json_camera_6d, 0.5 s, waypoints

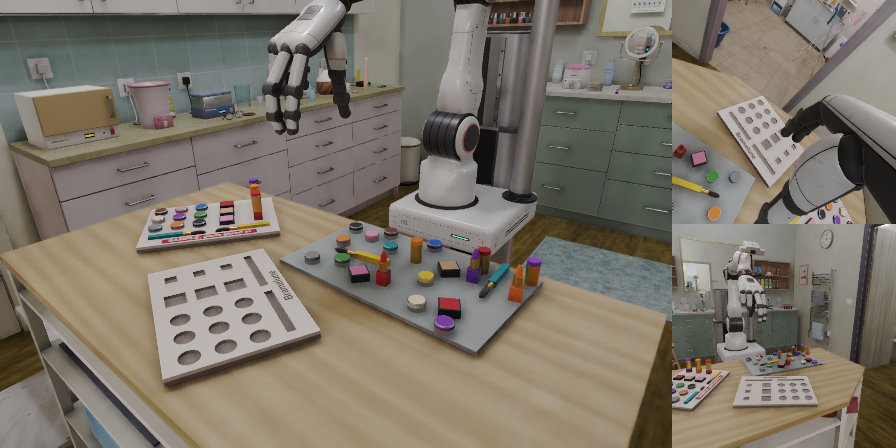R -34 -192 787, 3 91 41, -65 33 -69, 131, tips 21 -12 176, 33 139 178, 9 143 178, -14 57 94, -30 55 85. Base. Camera 421, -3 -91 -40
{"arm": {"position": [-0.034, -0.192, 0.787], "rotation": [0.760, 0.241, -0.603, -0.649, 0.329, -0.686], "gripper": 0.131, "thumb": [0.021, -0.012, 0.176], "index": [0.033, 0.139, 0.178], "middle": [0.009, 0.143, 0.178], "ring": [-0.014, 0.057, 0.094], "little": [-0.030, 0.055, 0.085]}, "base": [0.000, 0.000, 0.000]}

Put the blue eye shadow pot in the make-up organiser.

{"arm": {"position": [-0.009, -0.153, 0.786], "rotation": [0.707, 0.265, -0.656, -0.706, 0.313, -0.635], "gripper": 0.097, "thumb": [0.022, 0.001, 0.177], "index": [0.034, 0.115, 0.178], "middle": [0.009, 0.119, 0.178], "ring": [-0.014, 0.057, 0.094], "little": [-0.030, 0.055, 0.084]}, "base": [0.000, 0.000, 0.000]}
